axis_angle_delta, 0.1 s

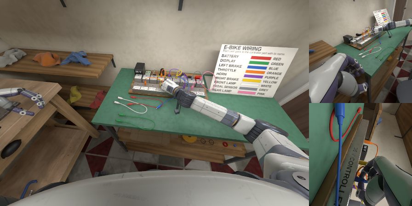R 639 -122 69, 88 -23 -42, 31 94 13, 0, tips 14 35 106, 18 56 108, 7 45 63, -10 43 56, -22 42 51. L 388 479 183, -25 -49 -84, -75 64 -15, 24, tips 15 -28 124, 21 -66 125, 4 -66 125, -12 -67 122, -27 -69 109. Base. Camera 122 -3 536, 61 -3 -79, -5 -100 0

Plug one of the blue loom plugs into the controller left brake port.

right position: 0.0 -0.1 -0.5; rotation: -0.34 0.93 -0.13 0.7; gripper: 0.1; thumb: 0.6 2.0 -1.2; index: 0.5 -1.9 -1.3; middle: 0.0 0.0 0.0; ring: 0.0 0.0 0.0; little: 0.1 0.0 0.0
left position: 0.2 0.0 -0.1; rotation: 0.13 0.99 0.00 0.1; gripper: 2.3; thumb: 0.0 0.0 0.0; index: 0.0 0.0 -0.1; middle: 0.0 0.1 0.0; ring: 0.0 0.0 0.0; little: 0.0 0.0 0.0
base: 0.0 0.0 0.0
